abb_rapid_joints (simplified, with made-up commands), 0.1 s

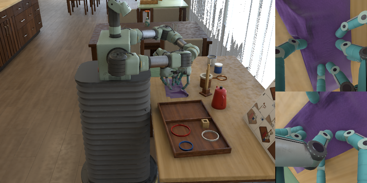R joints 87 -15 -106 101 -146 96 74, 372 186 22, 33 11 -94, -89 -30 -35, 64, tips 0 -40 147, 35 20 147, -34 20 147. L joints 86 38 -103 98 -102 96 -134, 421 172 23, -36 -13 -93, -88 -30 38, 63, tips 0 40 147, 34 -19 147, -35 -20 146. Torso joints 319. Base. Camera 122 -1516 883, 1 88 -47, 100 -2 -2
T_ROB_R: MoveAbsJ [86.7,-14.7,-105.5,101.0,-145.5,95.5,73.5], v10, fine, tool0;
T_ROB_R: g_MoveTo 63.5;
T_ROB_R: Set_thumb [0.0,-40.2,146.8];
T_ROB_R: Set_index [34.6,19.7,146.6];
T_ROB_R: Set_middle [-34.1,19.5,146.8];
T_ROB_L: MoveAbsJ [86.3,38.3,-102.8,98.0,-102.2,96.0,-134.0], v10, fine, tool0;
T_ROB_L: g_MoveTo 63.4;
T_ROB_L: Set_thumb [0.0,39.8,146.8];
T_ROB_L: Set_index [34.2,-19.3,146.6];
T_ROB_L: Set_middle [-34.8,-19.8,146.4];
Set_torso [318.6];
Set_base [0.0,0.0,0.0];

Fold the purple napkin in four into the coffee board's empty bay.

T_ROB_R: MoveAbsJ [86.6,-14.8,-105.6,100.7,-145.5,95.5,73.5], v20, fine, tool0;
T_ROB_R: g_MoveTo 63.1;
T_ROB_R: Set_thumb [0.0,-37.7,146.9];
T_ROB_R: Set_index [32.7,18.8,146.6];
T_ROB_R: Set_middle [-32.5,19.0,146.7];
T_ROB_L: MoveAbsJ [86.1,38.2,-102.8,97.8,-102.2,96.0,-134.3], v20, fine, tool0;
T_ROB_L: g_MoveTo 63.0;
T_ROB_L: Set_thumb [0.0,37.3,146.8];
T_ROB_L: Set_index [32.6,-19.1,146.5];
T_ROB_L: Set_middle [-32.8,-19.2,146.4];
Set_base [0.0,-0.1,0.0];
